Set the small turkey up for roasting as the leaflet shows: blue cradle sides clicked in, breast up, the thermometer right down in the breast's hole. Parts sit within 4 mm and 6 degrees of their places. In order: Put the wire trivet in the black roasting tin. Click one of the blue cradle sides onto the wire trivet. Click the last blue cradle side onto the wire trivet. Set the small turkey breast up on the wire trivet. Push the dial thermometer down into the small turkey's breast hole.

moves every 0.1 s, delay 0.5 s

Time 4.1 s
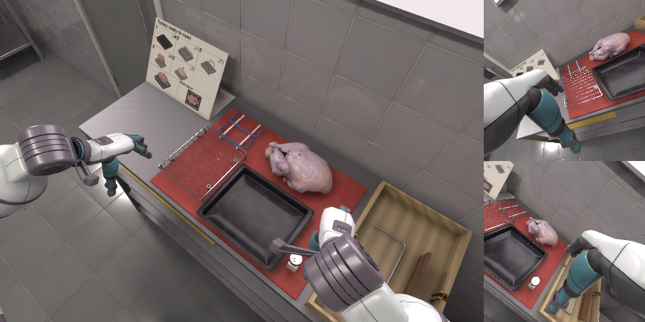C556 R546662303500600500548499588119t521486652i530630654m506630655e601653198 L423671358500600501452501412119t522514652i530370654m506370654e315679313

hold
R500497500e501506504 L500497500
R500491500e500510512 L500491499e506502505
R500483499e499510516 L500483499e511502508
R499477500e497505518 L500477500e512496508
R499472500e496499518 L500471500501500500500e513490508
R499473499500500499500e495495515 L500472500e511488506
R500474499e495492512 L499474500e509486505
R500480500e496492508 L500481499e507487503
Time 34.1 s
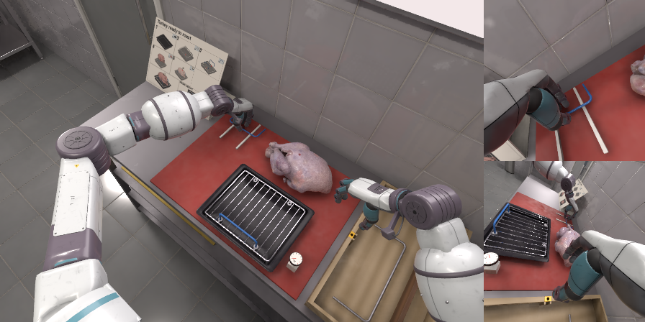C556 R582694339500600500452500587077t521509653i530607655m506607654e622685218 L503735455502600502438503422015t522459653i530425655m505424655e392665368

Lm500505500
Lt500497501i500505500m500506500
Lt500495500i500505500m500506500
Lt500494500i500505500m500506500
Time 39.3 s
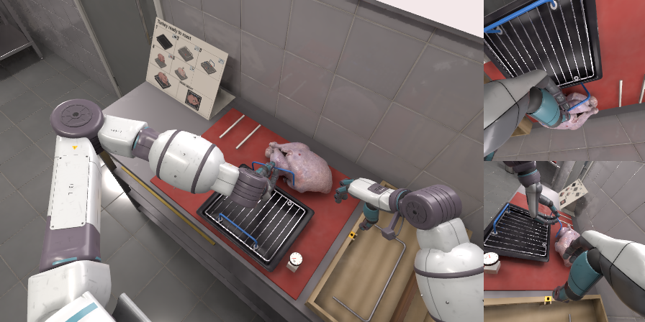C556 R582694339500600500452500587077t521509653i530607655m506607654e622685218 L527706378550523584501403526000t521454653i529434654m506433655e401642370

hold
hold
hold
L500501500
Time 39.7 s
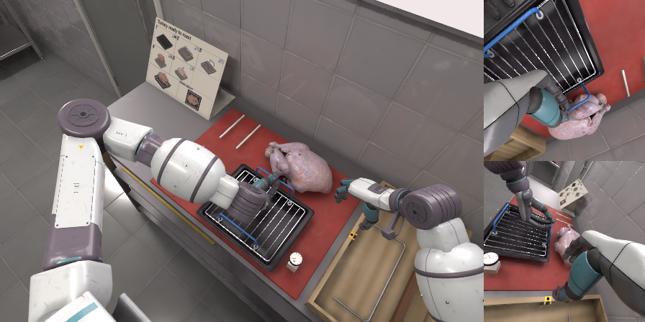C556 R582694339500600500452500587078t521509653i530607655m506607654e622686218 L529711373560523577514403517000t521454653i529434654m506433655e404642371

Lt501484495i500511496m500507497
hold
hold
L500500499501500499500
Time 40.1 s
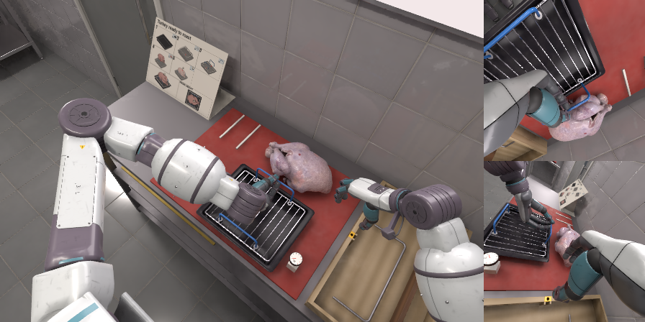C556 R582693339500600500452500587078t522509653i530607655m506607654e622686218 L529711373560523576515403517000t521454653i529434654m506433655e404642371

L499502499
L498504498502500499500
L498504498502500498500
L498505498502500498500
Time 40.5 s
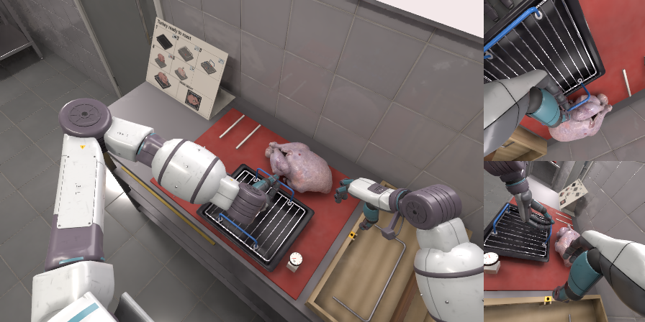C556 R582694339500600500452500587078t522509653i530607655m506607654e622686218 L529711373560523576515403518000t521455653i530434654m505434655e404642371

L499505500
L500505500
L500505500
L500505500
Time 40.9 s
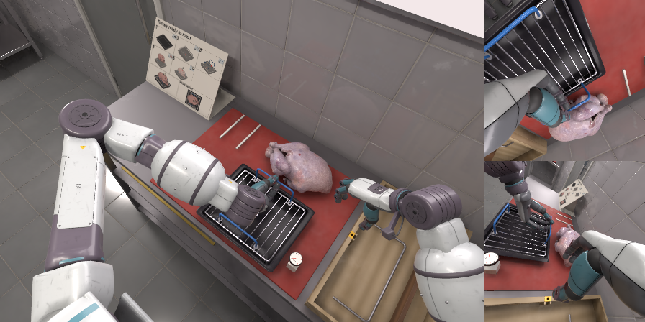C556 R582694339500600500452500587078t522509653i530607655m506607654e622686218 L528712372561521577514402516000t521455653i530434654m505434655e403643371

L500505500
L500505500
L500505500
L500505500
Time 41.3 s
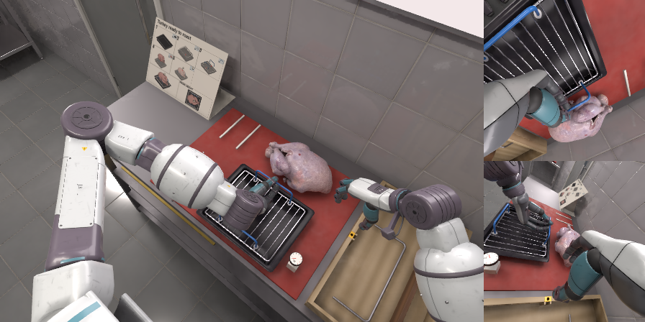C556 R582693339500600500452500587078t521509653i530607655m506607654e622686218 L528714372561519577512402514000t521455653i530434654m505434655e403645371

L500505500
L500505500
L500505500
L500505500
